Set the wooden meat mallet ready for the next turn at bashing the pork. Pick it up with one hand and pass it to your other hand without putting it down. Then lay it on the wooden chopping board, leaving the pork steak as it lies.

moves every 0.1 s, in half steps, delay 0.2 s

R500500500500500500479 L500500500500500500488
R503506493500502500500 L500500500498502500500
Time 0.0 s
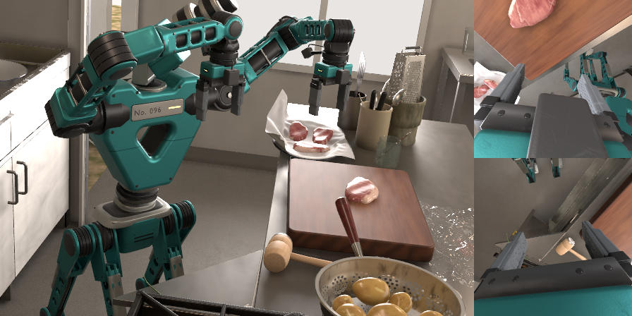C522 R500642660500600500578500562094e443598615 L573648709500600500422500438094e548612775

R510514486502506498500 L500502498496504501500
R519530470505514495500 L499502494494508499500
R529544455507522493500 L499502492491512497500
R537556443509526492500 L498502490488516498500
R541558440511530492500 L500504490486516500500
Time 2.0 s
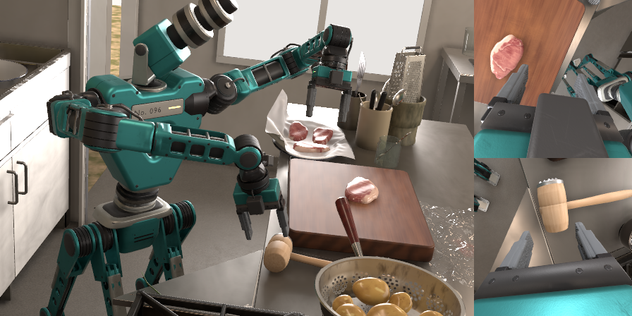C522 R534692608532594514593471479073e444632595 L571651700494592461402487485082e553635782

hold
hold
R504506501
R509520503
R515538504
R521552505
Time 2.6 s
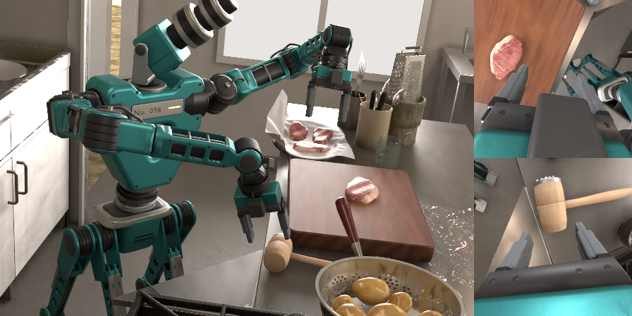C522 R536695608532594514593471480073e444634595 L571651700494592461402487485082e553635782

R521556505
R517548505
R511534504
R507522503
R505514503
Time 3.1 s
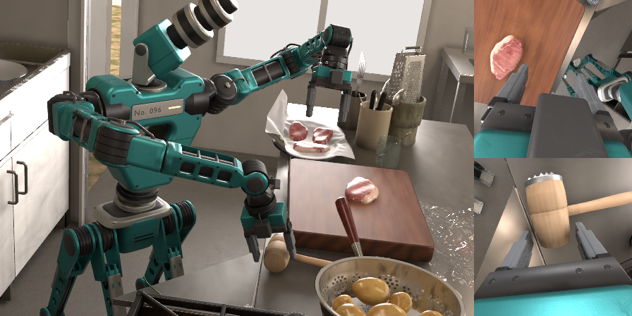C522 R540707609532594514593471480073e450641597 L571651700494592461402487485082e553635782

R502506502
hold
R500498498500500500460
R500498500500500500460
R500500500500500500460
R500500500500500500460
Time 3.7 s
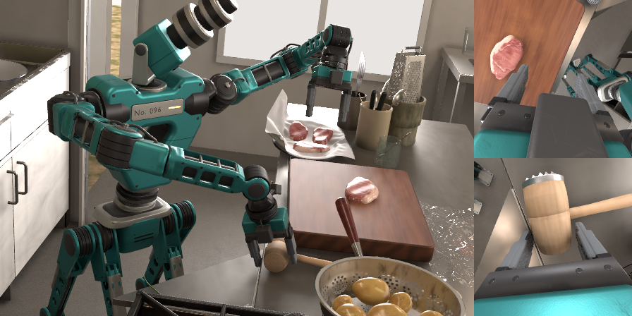C522 R540709609532594514593471480073e451642597 L571651700494592461402487485082e553635782

R500500500500500500460
R500500500500500500490
R500500500500500500490
R500500500500500500490
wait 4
R500492500500502500500 L498506490496504499500
R500480502500504500500 L495512481492510499500
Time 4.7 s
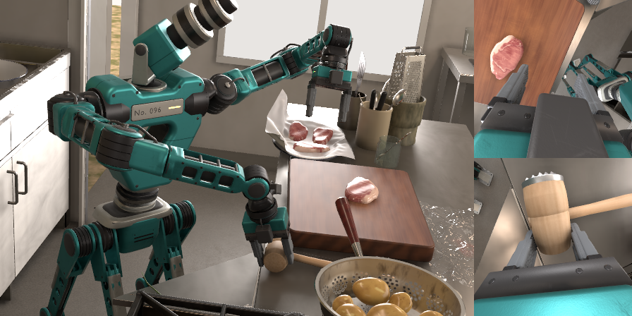C522 R541709610533594514593471480057e451642597 L571651700494592461402487485082e553635782

R504456510500508500500 L488520465488518498500
R506438521502514500500e504454510 L484528452484522499500
R509430541502518498500 L483532446479526497500
R512436559500518498500 L482532442477528498500
R516446574500516500500 L480532442475528498500
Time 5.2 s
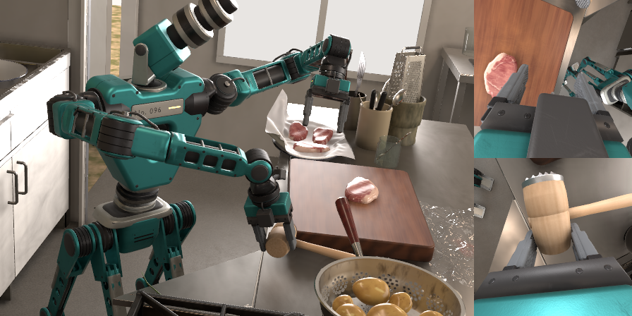C522 R542697614534594511591471470057e451633599 L568657690488586451401488504082e555640781

R518456582502514500500 L480534442475528498500
R518462584502512498500 L481532444477526498500
R517466578500510498500 L480532442477526498500
R512474559500508500500 L481532444477526498500
R506482537 L484528450480524499500
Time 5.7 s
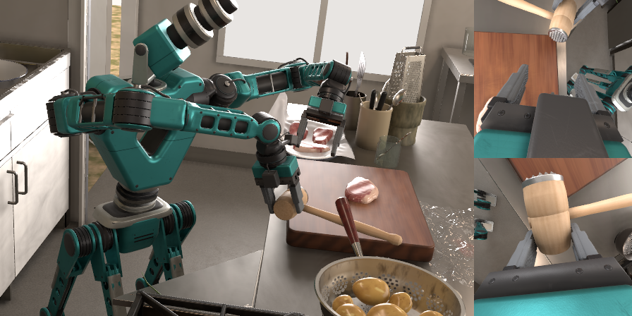C522 R547684638535594505586471457057e458622609 L562667672473573437406495535082e560646776

R503490518502502498500 L486520462486518498500
R503496504 L490512477489512498500
L496506490
L500502498
hold
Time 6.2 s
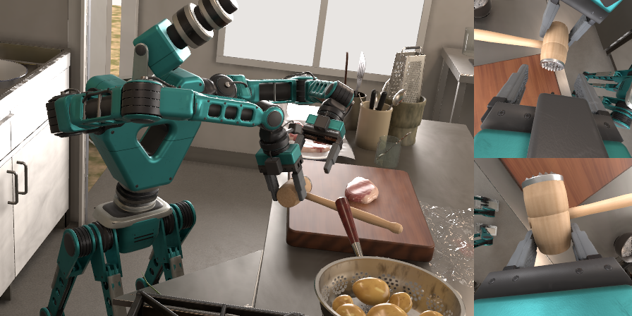C522 R547683641535594505585471456057e460620611 L559671665466567434411500546082e563653771

hold
L494510491
L490522479
L485534468498500502500
L481540461
L480538463
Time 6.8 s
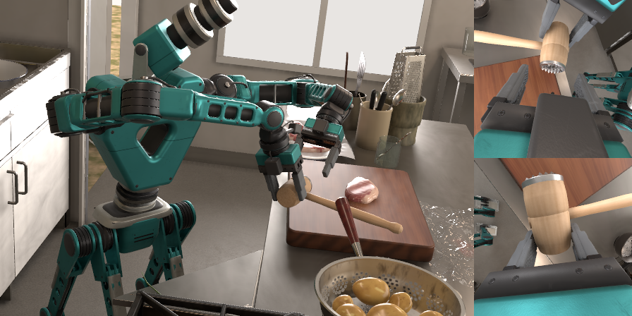C522 R547683641535593506585471456057e460620611 L558674662466567434411500546082e565657768

L485528470
L488520480
L494512487
L497506494
hold
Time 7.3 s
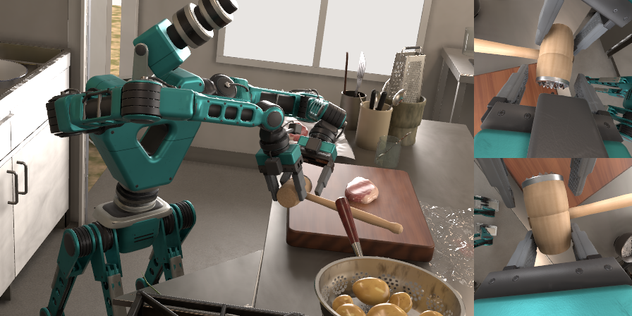C522 R547683641535593505585471456057e460620611 L553683654465566434411500546082e567664761

hold
L500500500500500500460
L500500500500500500460
L500500500500500500460
L500500500500500500460
L500500500500500500460
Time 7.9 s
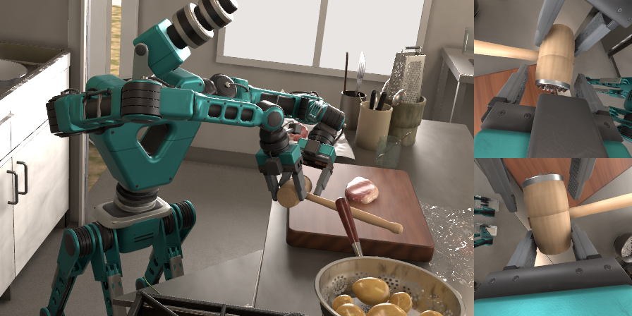C522 R547683641535593506585471456057e460620611 L553683653465566434411500546074e567664761

L498500500500500500460
L500500500500500500490
L500500500500500500490
L500500500500500500490
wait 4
R500500502500500500516
hold
hold
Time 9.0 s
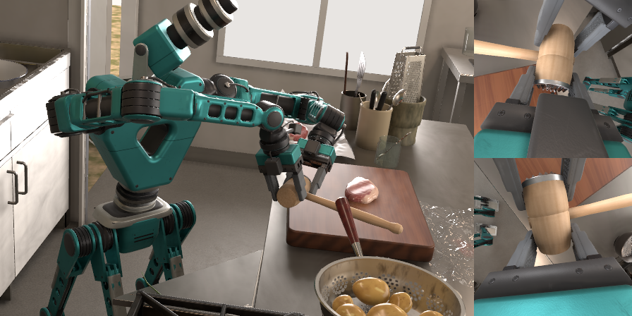C522 R547683641535594505585471456057e460620611 L553683653465566434411500546058e567664761

hold
R498500498
hold
R498492498
R492480499
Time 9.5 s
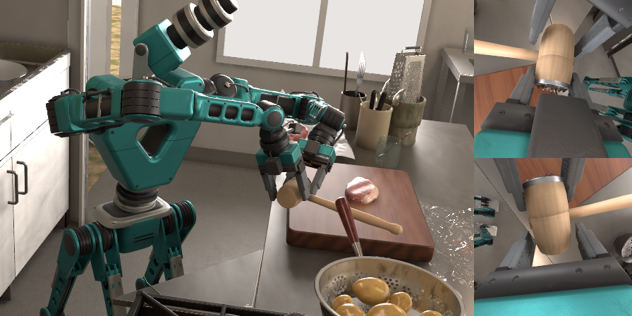C522 R547683641535593505585471456073e460620611 L553684653465567434411499546058e567664761

R483460497 L505500505
R475438494 L513506516498496500500
R466426489 L526516536500490500500
R459426483 L542528556500486498500
R460436480e458466491 L546536559500486498500
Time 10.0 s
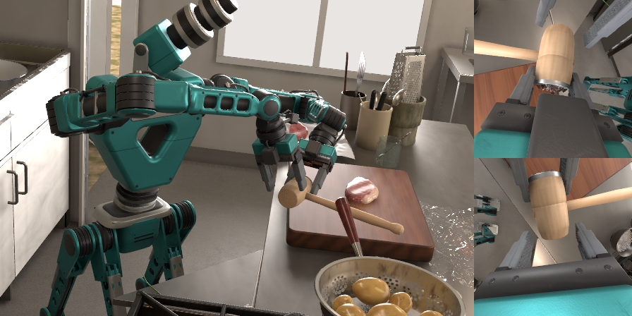C522 R542670639535593505585471456073e454614609 L556686657467566433410499543058e565660766

R469454485 L541540552502486500500
R482474491 L531538537502490500500
R493490495 L515534520
L505526507500498498500
L502514502
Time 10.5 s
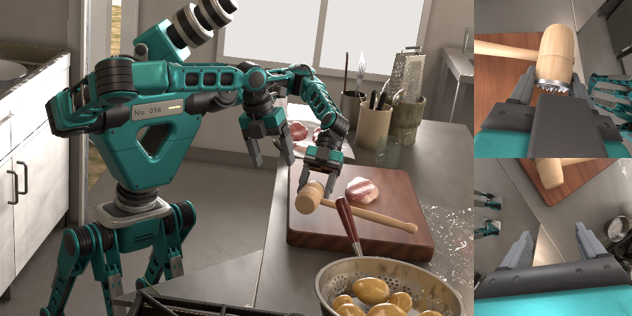C522 R535659636535593505585471456073e446609608 L565695669475567430406499534058e559645777

L500506500
hold
hold
L500500500500500500524
hold
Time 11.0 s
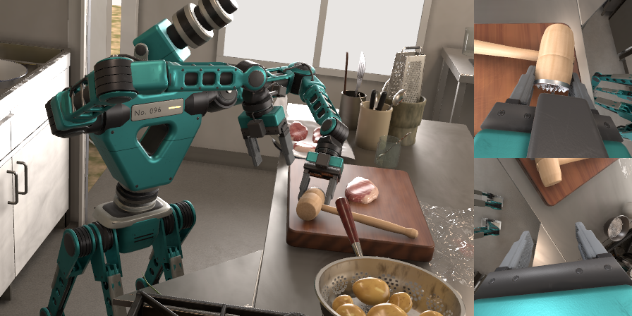C522 R535659636535593505585471456073e446609608 L566698669476567430406500533058e559645777

hold
hold
hold
hold
L500498502
L504490510
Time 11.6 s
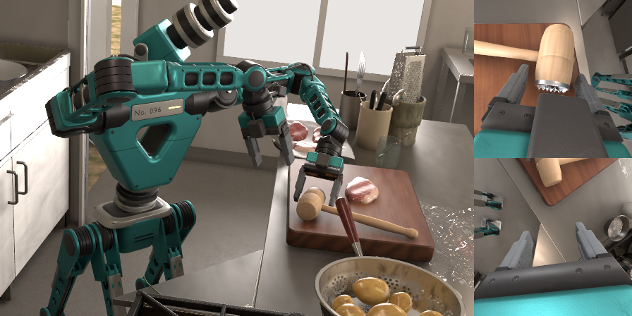C522 R535659636535593505585471456073e447609608 L566698669476567430406500533082e559645777

L505480519
L510466533
L515450544
L515434544
L515424540
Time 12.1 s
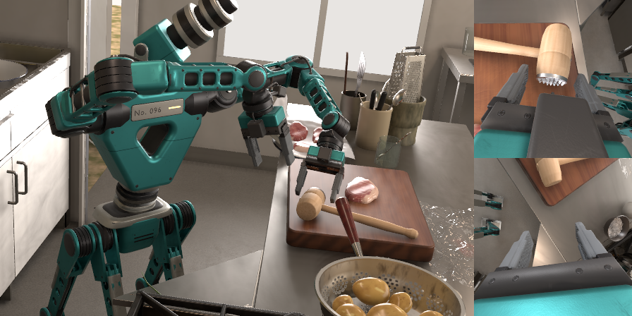C522 R535659636535593505585471456073e447609608 L567692675476567430406500533082e554636781

L514418536
L512422533
L508440525
L507458517
L503480508
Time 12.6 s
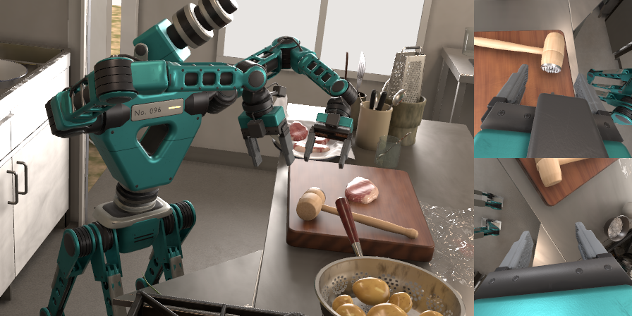C522 R535659636535593505585471456073e447609608 L571670685476567430406500533082e546627786

hold
L500500500
hold
hold
hold
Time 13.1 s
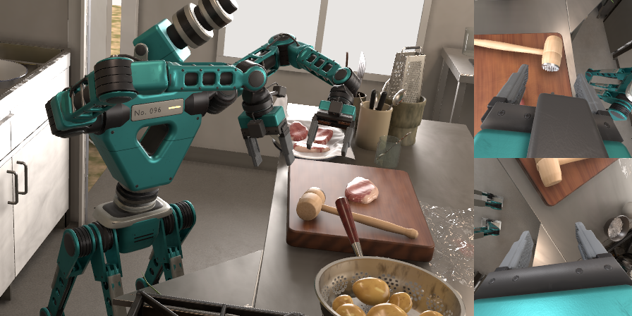C522 R535659636535593505585471456073e447609608 L572667687476567430406500533082e545627787

hold
hold
hold
hold
hold
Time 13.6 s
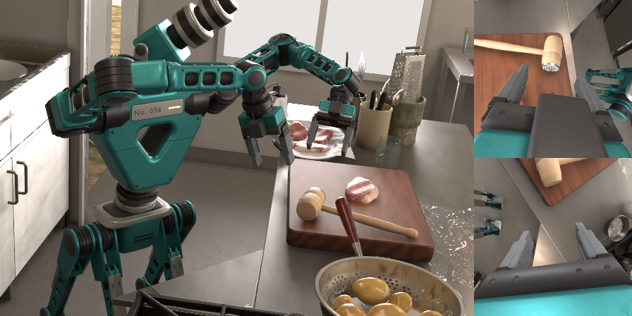C522 R535659636535593505585471456073e447609608 L572667687476567430406500533082e545627787

done
